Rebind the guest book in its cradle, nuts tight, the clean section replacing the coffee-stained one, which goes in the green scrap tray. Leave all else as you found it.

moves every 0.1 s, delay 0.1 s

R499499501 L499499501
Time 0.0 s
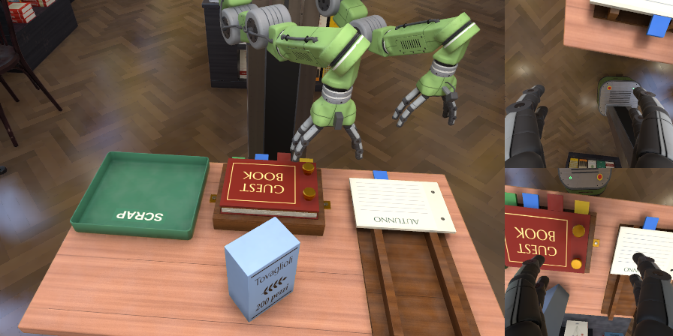C544 R543644414500600500600500504126t518426647i518574647m482574647r482426647e510598482 L623659466500600500400500495126t518574647i518426647m482426647r482574647e588624530

B503503498
B511511492
B522521484
B531530477
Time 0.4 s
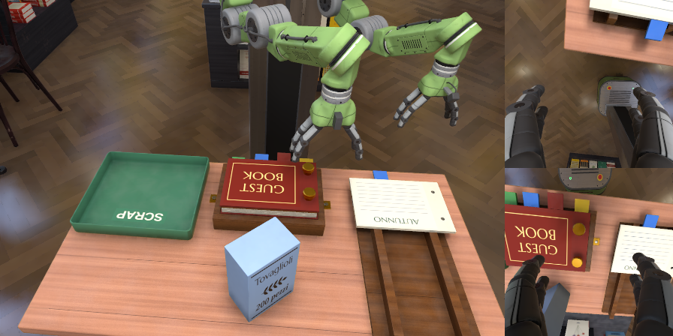C544 R542643412500600500600500503126t518426647i518574647m482574647r482426647e511598480 L623658463500600499400500497126t518574647i518426647m482426647r482574647e590624527

B538536472
B542540469
B543540469
B539537472
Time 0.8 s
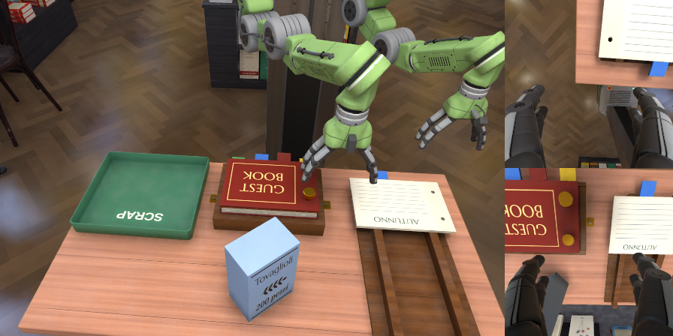C544 R548644393500600501600500494126t518426647i518574647m482574647r482426647e520598466 L633660437500600500400500505126t518574647i518426647m482426647r482574647e603624507

B533531476
B524523481
B514513489
hold
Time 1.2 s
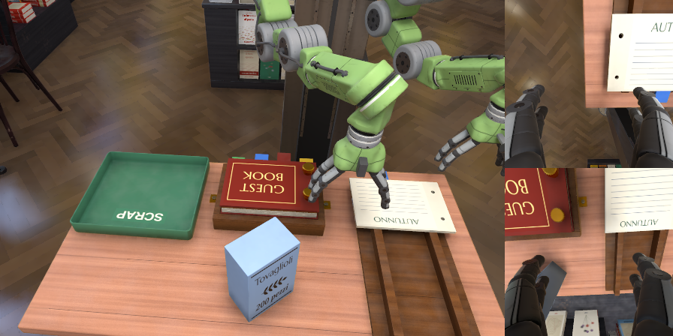C544 R549644379500600501599500487126t518426647i518574647m482574647r482426647e527598454 L637660417500600500401500512126t518574647i518426647m482426647r482574647e613624488

hold
hold
hold
hold
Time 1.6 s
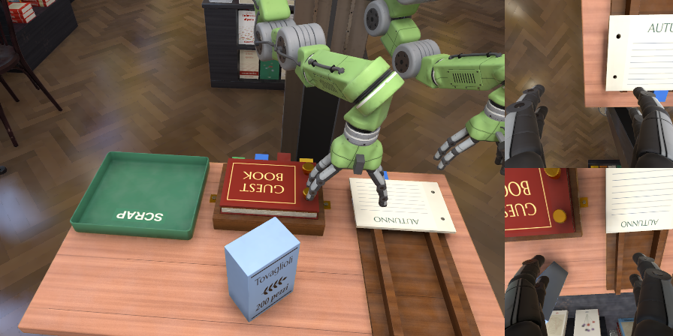C544 R548643381500600500599500487126t518426647i518574647m482574647r482426647e528598453 L636659419500600500401500512126t518574647i518426647m482426647r482574647e613624487

hold
hold
hold
hold
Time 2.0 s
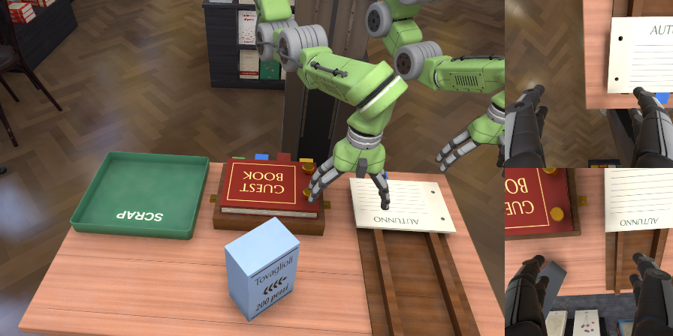C544 R549644379500600501599500487126t518426647i518574647m482574647r482426647e528598452 L637660417500600500401500512126t518574647i518426647m482426647r482574647e613624486

hold
R499498501 L499498501
R500492500e500492498 L500492500e501493498
R500484501e500484499 L500484500e500484499
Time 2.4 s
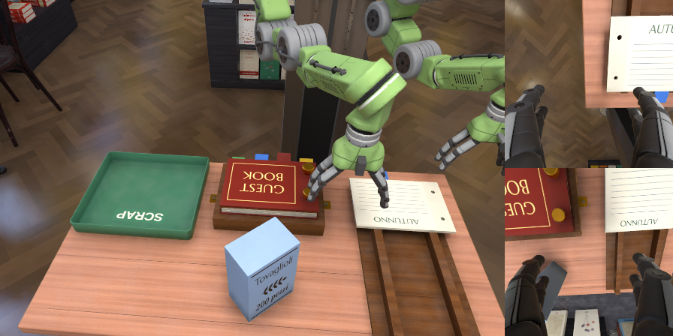C544 R549643380500600501599500487126t518426647i518574647m482574647r482426647e528598452 L636659418500600500401500512126t518574647i518426647m482426647r482574647e613624486

R499478501e500479499 L499478501e500479499
R499479502e500480499 L499479502e500480499
R499484502e500485499 L499484502e500485499
R499493502
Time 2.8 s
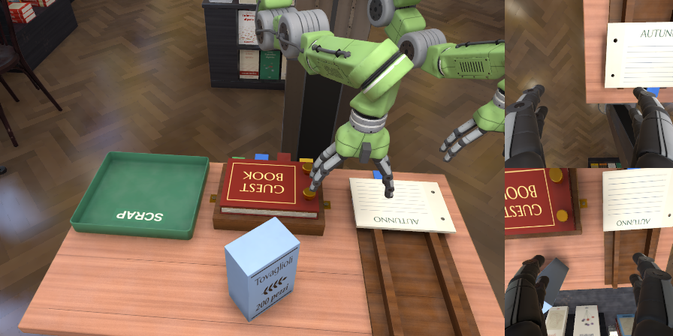C544 R549635380500600500599500487126t518426647i518574647m482574647r482426647e528590452 L637650417500600500401500512126t518574647i518426647m482426647r482574647e613616486

L499498501
hold
hold
hold
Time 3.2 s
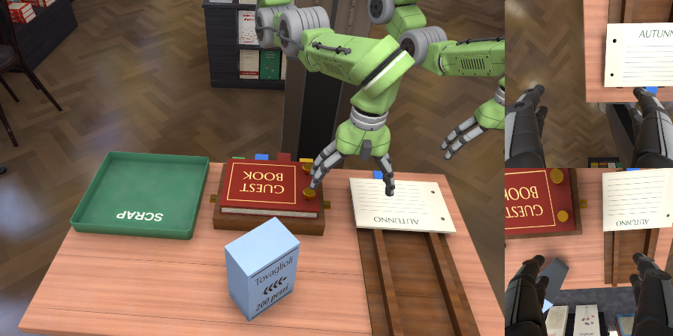C544 R549634380500600501599500487126t518426647i518574647m482574647r482426647e528588452 L637650417500600500401500512126t518574647i518426647m482426647r482574647e613614486

R497501508500505500500t500503500i500498500m500498500r500502500 L498499500500506500500
R495505515499509500500t500508500i500492500m500492500r500508500 L496500498500514500500
R494507518499511500500t500512500i500488500m500488500r500512500 L493500495500523500500
R493507518500512500500t500511500i500489500m500489500r500511500 L491501493500530500500
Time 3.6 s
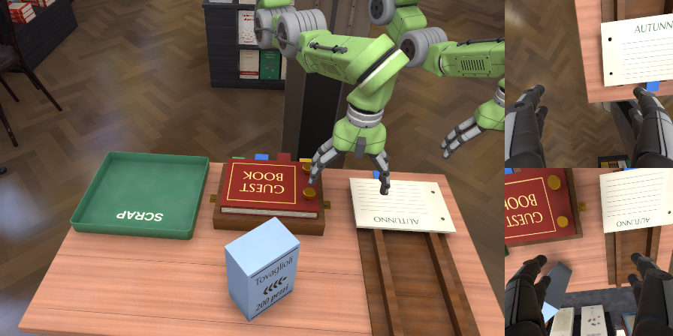C544 R548636383500600500598500478121t518432647i518569647m482569647r482431647e527591455 L636650416500600500404500527126t518574647i518426647m482426647r482574647e613614485

R493508518501513499500t500508500i500489500m500489500r500511500 L490501492499535500500
R494508518501513500500t500506500i500489500m500489500r500511500 L490502492499537500500
R494507518500513500500t500504500i500489500m500489500r500511500 L490502491500536500500
R494507519500513500500t500505500i500489500m500489500r500511500 L491502491500536500500
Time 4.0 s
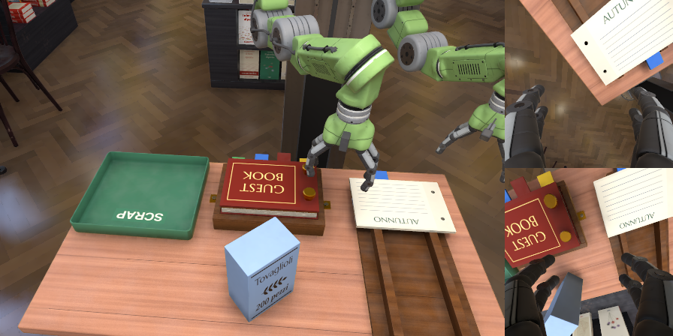C544 R545639391500600500592500460096t518443647i518555647m482555647r482445647e525597462 L632651412500600500431500572126t518574647i518426647m482426647r482574647e613616483

R494508519501512500500t500507500i500489500m500489500r500511500 L491501492500537500500
R494508518501512500500t500508500i500489500m500489500r500511500 L490501492500537500500
R494507518500513500500t500509500i500489500m500489500r500511500 L490501492499537500500
R494507518500513500500t500509500i500489500m500488500r500512500 L490502492499537500500
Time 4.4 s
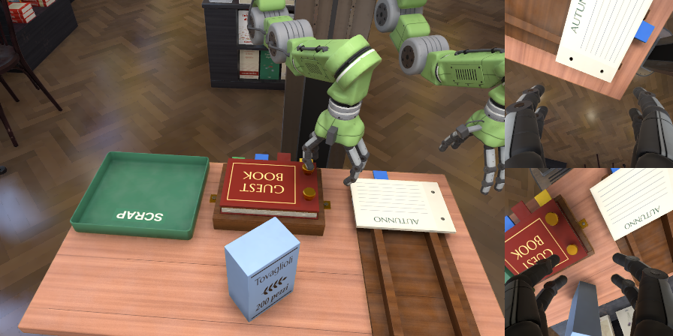C544 R543643399500600500582500443075t518451647i518542647m482542647r482458647e523602469 L628652408500600500480500598126t518574647i518426647m482426647r482574647e613617479

R494508519501512500500t500509500i500490500m500490500r500510500 L490502491500537500500
R494508518501512500500t500508500i500495500m500495500r500505500 L490501491500537500500e499497492
R494507518500513500500t500510500i500496500m500496500r500504500 L490502493500537500500e498495495
R494508518500513500500t500503499i500494498m500493498r500507498 L490501493499537500500e498495497
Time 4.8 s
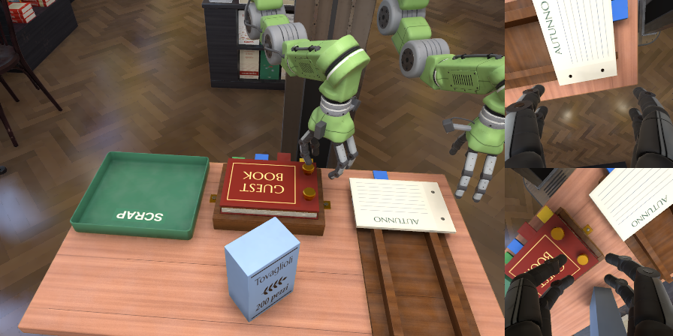C544 R541646406500600500569499428055t518461647i518532647m482532647r482468647e521607476 L624653404500600500536500593126t518574647i518426647m482426647r482574647e612617476

R494508519501512500500t500515497i500476493m500476493r500524493 L490502495499537500500e498498496
R494507519501512500500t500504500i500499500m500500499r500500499 L490501498500537500500e498500498
R494507518500513500500t500509499i500492499m500493499r500507499e498504507 L489501500500537500500e497502499
R494508518500513500500t500498501i500512503m500512503r500488503e495506516 L489501501500537500500e497501501
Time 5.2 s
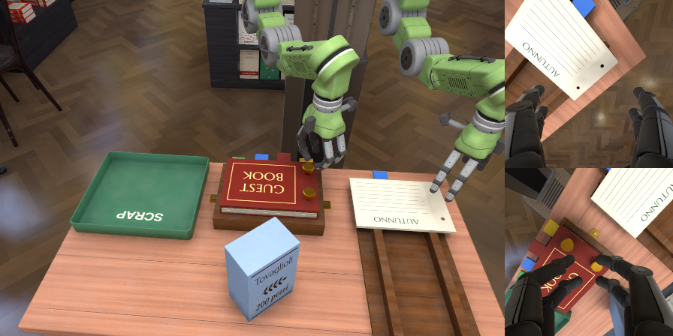C544 R538650414500600500554500416033t518472646i518521645m482520644r482480644e519612484 L619654402500600500580500560126t518574647i518426647m482426647r482574647e611616474

R494508518500513500500m500508502r500492502e497502510 L489502504500537500500e497503503
R494508518500512500500t500497501e498500507 L489502507500537500500e497504505
R494507519500512500500e498500508 L488502507500537500500e497504506
R494507519500513500500e497500509 L488501507500537500500e497502506
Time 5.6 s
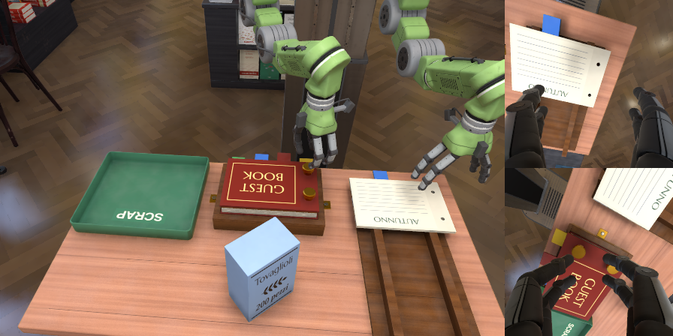C544 R536653421500600500537500407043t518470647i518529646m482529647r482471647e517614491 L614655403500600500600500507126t518574647i518426647m482426647r482574647e610617476

R494508519500513500500e497500508 L488502508500537500500e497503506
R495508519499513500500e497500509 L488502507500537500500e497502507
R495508519499512500500 L488503508500537500500
R494508518499512500500 L488501508500537500500
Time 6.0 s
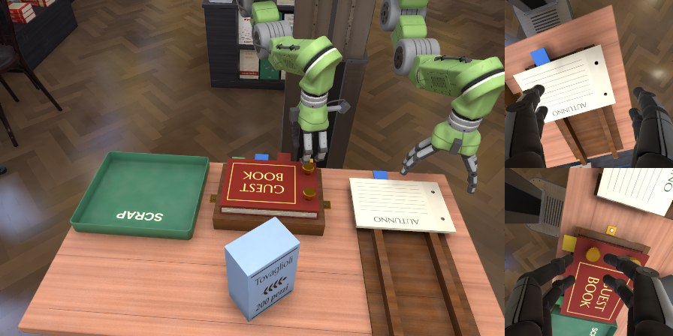C544 R534657429500600500518500402044t518470647i518530647m482530647r482470647e514615499 L609656406500600500588499452126t518574647i518426647m482426647r482574647e609618479

R495507516500511500500 L489502508501536500500e498502505
R496505513500509500500 L489502507500536500500e498499506
R498504508501505500500 L488502507500537500500e498501507
R499501504 L488502507500537500500e498502506
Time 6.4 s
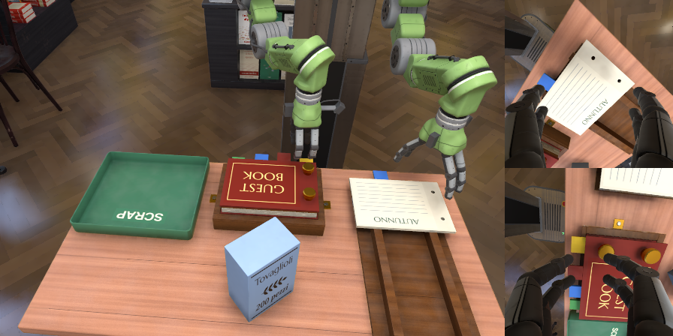C544 R532660435500600500503500400044t518470647i518530647m482530647r482470647e512619506 L604657409500600500549500413126t518574647i518426647m482426647r482574647e607620482

R500499501 L489502507500535500500
L491502507500531500500
L493501505500523501500e499500503
L496501504501515500500
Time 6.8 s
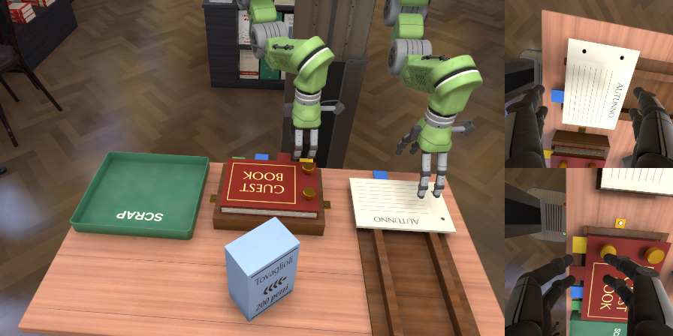C544 R532660436500600500502500400044t518470647i518530647m482530647r482470647e512619507 L600658412500600499501499400126t518574647i518426647m482426647r482574647e607621484

L498500503500507500500
hold
hold
hold
hold
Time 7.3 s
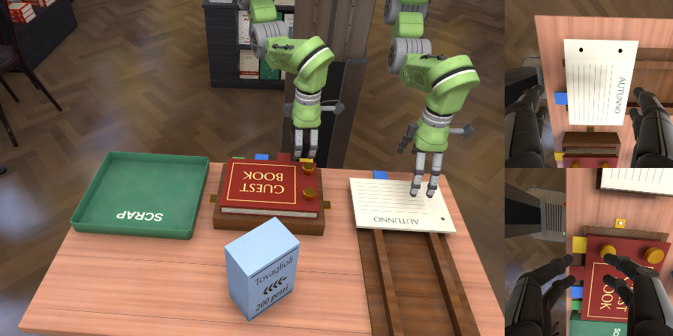C544 R532660436500600500502500400044t518470647i518530647m482530647r482470647e512618507 L599658412500600500492500400126t518574647i518426647m482426647r482574647e607621485

hold
Re501515497
R500499502
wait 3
L500499501t500502499i500498499m500498499r500502499
Lt500509496i500491496m500491496r500509496
Lt500518488i500481489m500481489r500519489
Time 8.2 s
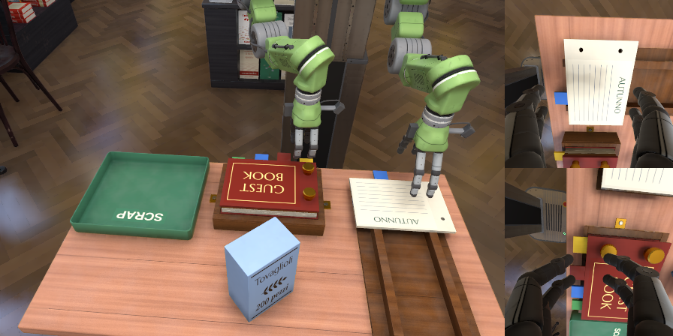C544 R532660436500600500502500400044t518470647i518530647m482530647r482470647e512618507 L599658412500600500492500400126t518574646i518426646m482426646r482574646e607621485

Lt500523483i500476484m500476484r500524484
Lt500520484i500479485m500479485r500521485
Lt500511490
hold
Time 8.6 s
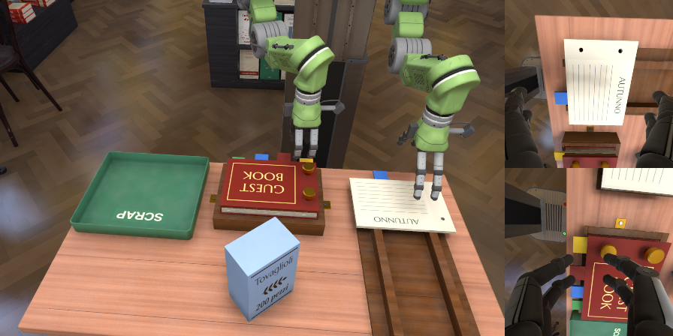C544 R532660436500600500502500400044t518470647i518530647m482530647r482470647e512618507 L599658412500600500492500400126t518597631i518404633m482404633r482596633e607621485

hold
hold
B504500500
B513501500
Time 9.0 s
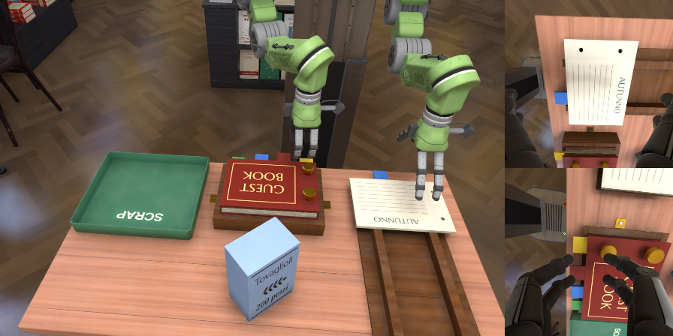C544 R532660436500600500502500400044t518470647i518530647m482530647r482470647e512618507 L599658412500600500492500400126t518600627i518398629m482398629r482602629e607621485

B523501500
B524501500
B516501500
hold
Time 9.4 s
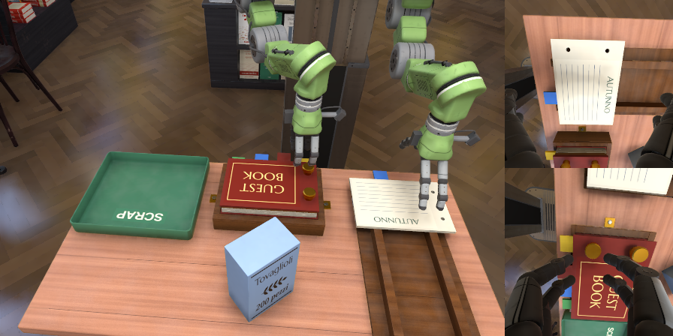C544 R531660427500600500502500400044t518470647i518530647m482530647r482470647e511618499 L598659403500600500492500400126t518600627i518398629m482398629r482602629e606621477

hold
hold
L500497506
hold
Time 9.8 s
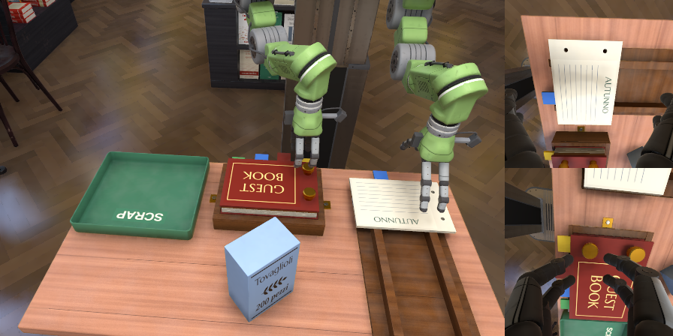C544 R532659428500600500502500400044t518470647i518530647m482530647r482470647e511618498 L599658405500600499492499400126t518600627i518398629m482398629r482602629e606621477

hold
hold
hold
hold
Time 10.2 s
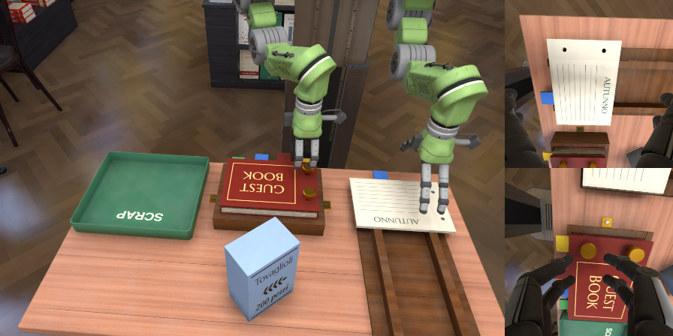C544 R531660426500600501502501400044t518470647i518530647m482530647r482470647e511618498 L598659403500600500492500400126t518600627i518398629m482398629r482602629e606621476

R500499504499501500500
R500502503499507500500
R500506502500514500500
R501511502500522500500
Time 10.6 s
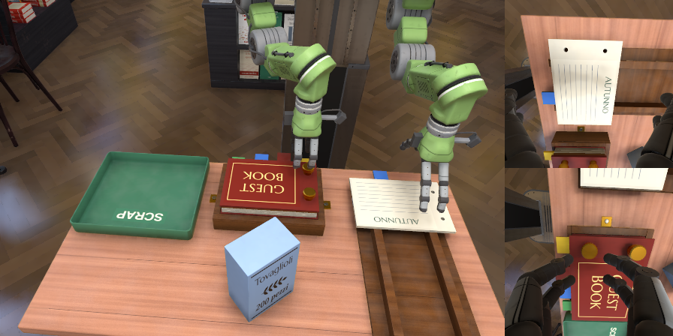C544 R531660427500600500495500400044t518470647i518530647m482530647r482470647e511619498 L598658404500600499492499400126t518600627i518398629m482398629r482602629e606621476

R501514503500528500500
R501516503500522500500
R500518503500513500500
R500516503
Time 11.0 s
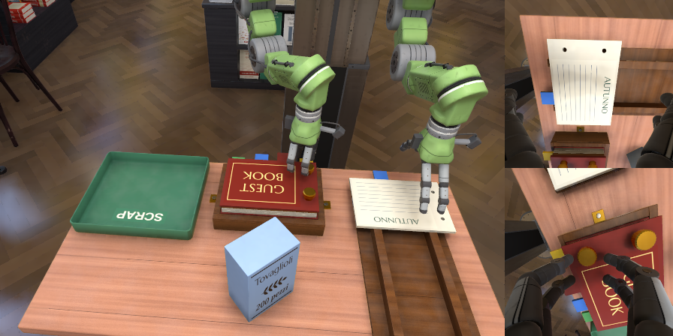C544 R532667428500600500462500407044t518470647i518530647m482530647r482470647e511625499 L598658403500600500492500400126t518600627i518398629m482398629r482602629e606621476

R500512502
R500507501
hold
Rr500501500
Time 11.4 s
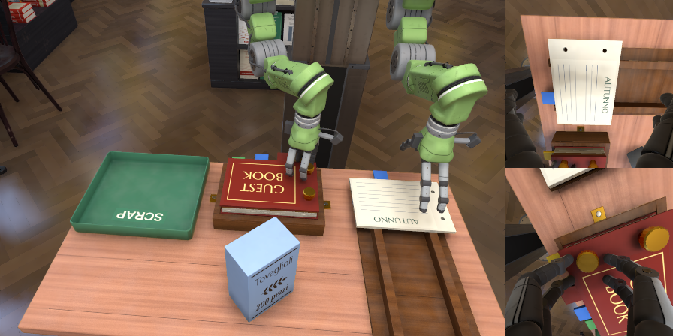C544 R532671428500600500460500408044t518470647i518530646m482530646r482470646e511629499 L598658404500600500492500400126t518600627i518398629m482398629r482602629e606621476

hold
R500502501
R500497501
R500493501499500499500t500503499i500498500m500498500r500503500
R500493501t500509500i500492500m500492500r500507500
R500497502500500500500t500512500i500488500m500488500r500511500
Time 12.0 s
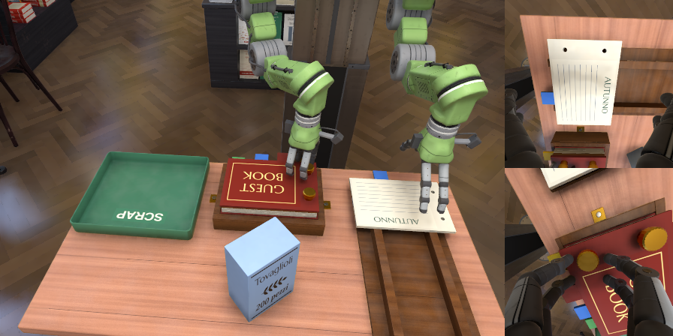C544 R532670428500600500460500408043t518470647i518530646m482530647r482471646e511628499 L598658403500600500492500400126t518600627i518398629m482398629r482602629e606621476

R500499502t500511500i500488500m500488500r500511500
Rt500505500i500489500m500489500r500511500
Rt500513495i500483493m500484493r500515494
Rt500526487i500465481m500469482r500530483
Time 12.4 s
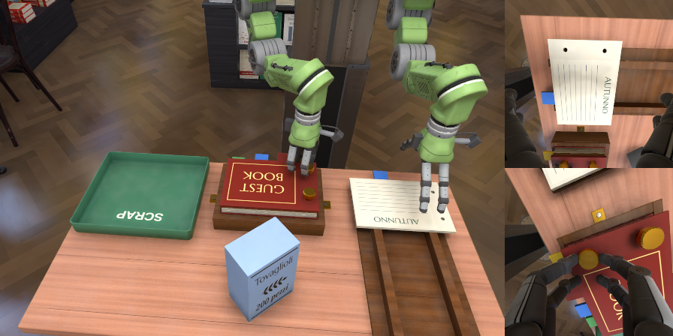C544 R532669428500600500460500408026t518479647i518521648m482517647r482482646e511628499 L598658403500600500492500400126t518600627i518398629m482398629r482602629e606621476

Rt500536478i500454467m500461470r500539471
Ri500455469m500471479r500530479
Rt500537479i500452467m500470479r500531479
Rm500470480
hold
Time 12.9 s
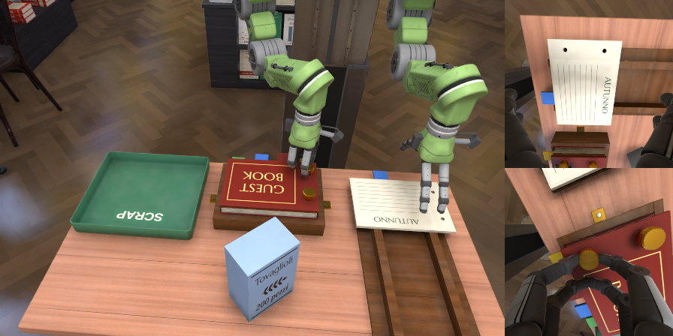C544 R532669428500600500460500408023t518481646i518520646m482504640r482495640e511628499 L598658403500600500492500400126t518600627i518398629m482398629r482602629e606621476

R499500500500496500500
R499500497500476500500
R499500494499455500500
R500500492499445500500
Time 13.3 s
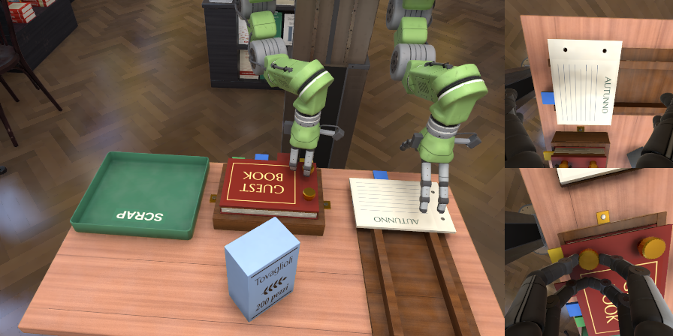C544 R532669427500600500484500401022t519481646i518520646m482504640r482494641e511627499 L598658403500600500492500400126t518600627i518398629m482398629r482602629e606621476

R502500492500443501500
R504500493500443501500
R505500494500443500500
R507500495500442500500
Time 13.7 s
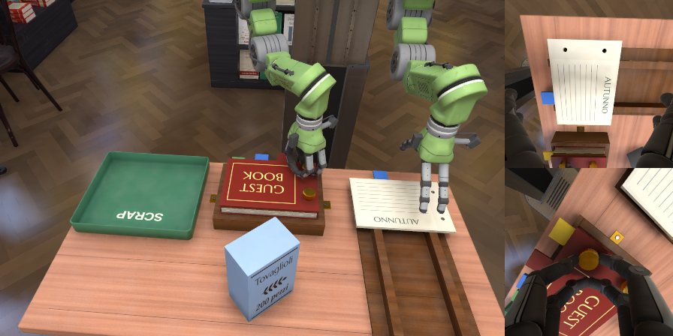C544 R533669424500600500564500423022t519481646i518520646m482504640r482494641e512623496 L598658403500600500492500400126t518600627i518398629m482398629r482602629e606621476

R508500497499442500500e502497496
R508500499499443500500e502501497
R509500501499443500500e502500498
R509500503500443501500e501500499
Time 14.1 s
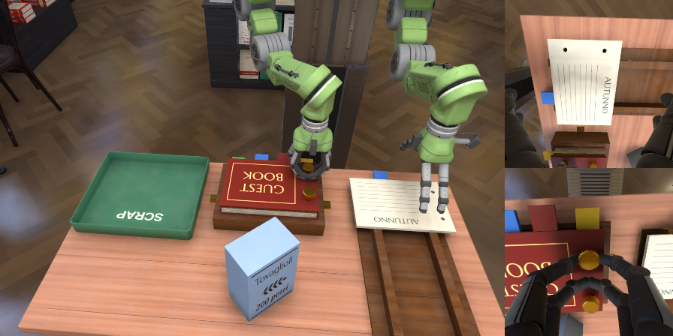C544 R536669422500600500600500500022t519481646i518520646m482504640r482494641e513622494 L598658403500600500492500400126t518600627i518398629m482398629r482602629e606621476

R508500505500443501500e501501500
R507500506500443500500e500501502
R506500508500443500500e499501504
R504500509499443500500e499501506
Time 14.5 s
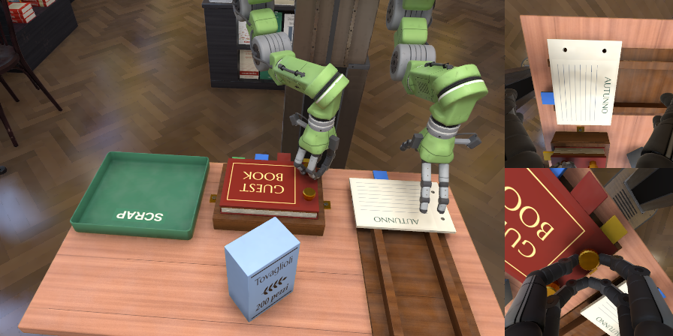C544 R540669423500600500564500577022t519481646i518520646m482504640r482494641e513621494 L598658403500600500492500400126t518600627i518398629m482398629r482602629e606621476

R502500510499443500500e498501507
R500500510500443500500e498501507
R498500510500443500500e497501507
R496500509500443500500e497502507
